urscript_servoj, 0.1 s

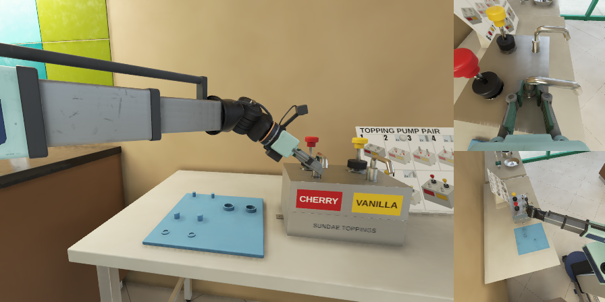R joints -54 89 120 120 -47 -53 -119, 649 594 961, 82 13 -56, 16 -99 1, 20. Torso joints 612. Base. Camera 507 38 1100, -16 97 -19, 99 16 1
servoj([-0.9401, 1.5499, 0.120, 0.120, -0.8215, -0.9274, -2.0689])
rq_move(201)
set_torso([0.612])
set_base([0.000, 0.000, 0.0000])

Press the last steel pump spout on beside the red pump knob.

servoj([-0.9391, 1.5508, 0.119, 0.119, -0.8173, -0.9237, -2.0851])
rq_move(255)
set_base([0.000, 0.000, -0.0001])
